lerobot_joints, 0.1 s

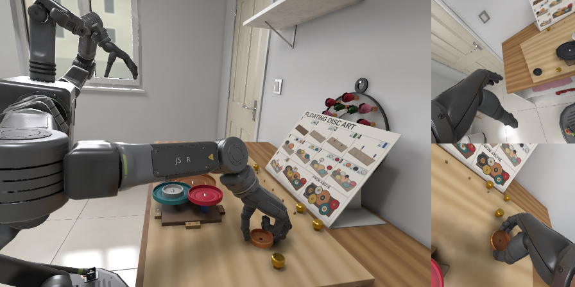R joints 119 87 -117 97 68 -55 39, 484 -538 30, 0 0 -100, 94 -35 0, 49, tips 15 14 124, 24 78 126, 6 78 125, -10 40 59, -21 40 54. L joints 149 65 -73 124 -66 110 -115, 280 248 348, 0 0 -100, -100 0 0, 96, tips 15 12 123, 21 -106 124, 4 -106 125, -13 -107 122, -28 -104 102. Torso joints 218. Base. Camera 158 -883 372, 46 84 -27, 89 -46 7
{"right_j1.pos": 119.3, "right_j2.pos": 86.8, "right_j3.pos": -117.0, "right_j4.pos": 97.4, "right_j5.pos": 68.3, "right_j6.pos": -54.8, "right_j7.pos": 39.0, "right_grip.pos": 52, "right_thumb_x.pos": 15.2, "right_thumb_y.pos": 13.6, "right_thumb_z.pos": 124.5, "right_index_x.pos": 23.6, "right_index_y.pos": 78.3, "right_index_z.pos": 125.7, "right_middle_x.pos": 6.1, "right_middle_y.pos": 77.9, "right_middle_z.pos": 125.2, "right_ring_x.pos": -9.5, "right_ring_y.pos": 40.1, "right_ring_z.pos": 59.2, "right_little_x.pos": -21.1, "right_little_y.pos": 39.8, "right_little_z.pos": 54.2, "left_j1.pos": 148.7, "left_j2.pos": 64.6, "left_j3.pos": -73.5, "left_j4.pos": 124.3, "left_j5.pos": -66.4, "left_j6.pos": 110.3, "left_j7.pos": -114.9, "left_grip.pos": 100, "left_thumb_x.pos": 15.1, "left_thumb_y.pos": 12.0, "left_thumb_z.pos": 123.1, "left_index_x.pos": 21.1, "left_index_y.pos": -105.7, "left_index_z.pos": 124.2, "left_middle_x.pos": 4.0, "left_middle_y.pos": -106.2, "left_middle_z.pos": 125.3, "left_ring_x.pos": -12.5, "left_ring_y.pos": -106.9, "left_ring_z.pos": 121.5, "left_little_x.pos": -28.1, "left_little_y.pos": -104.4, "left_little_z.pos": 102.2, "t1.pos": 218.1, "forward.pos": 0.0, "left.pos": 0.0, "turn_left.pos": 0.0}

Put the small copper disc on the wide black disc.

{"right_j1.pos": 119.3, "right_j2.pos": 86.8, "right_j3.pos": -117.0, "right_j4.pos": 97.4, "right_j5.pos": 68.3, "right_j6.pos": -54.8, "right_j7.pos": 39.0, "right_grip.pos": 36, "right_thumb_x.pos": 16.3, "right_thumb_y.pos": 27.6, "right_thumb_z.pos": 122.8, "right_index_x.pos": 22.6, "right_index_y.pos": 70.9, "right_index_z.pos": 125.0, "right_middle_x.pos": 6.1, "right_middle_y.pos": 70.0, "right_middle_z.pos": 123.5, "right_ring_x.pos": -10.4, "right_ring_y.pos": 40.2, "right_ring_z.pos": 57.8, "right_little_x.pos": -21.1, "right_little_y.pos": 40.8, "right_little_z.pos": 52.2, "left_j1.pos": 148.7, "left_j2.pos": 64.6, "left_j3.pos": -73.5, "left_j4.pos": 124.3, "left_j5.pos": -66.4, "left_j6.pos": 110.3, "left_j7.pos": -114.9, "left_grip.pos": 100, "left_thumb_x.pos": 15.1, "left_thumb_y.pos": 12.0, "left_thumb_z.pos": 123.1, "left_index_x.pos": 21.1, "left_index_y.pos": -105.7, "left_index_z.pos": 124.2, "left_middle_x.pos": 4.0, "left_middle_y.pos": -106.2, "left_middle_z.pos": 125.3, "left_ring_x.pos": -12.5, "left_ring_y.pos": -106.9, "left_ring_z.pos": 121.5, "left_little_x.pos": -28.1, "left_little_y.pos": -104.4, "left_little_z.pos": 102.2, "t1.pos": 218.1, "forward.pos": 0.0, "left.pos": 0.0, "turn_left.pos": 0.0}
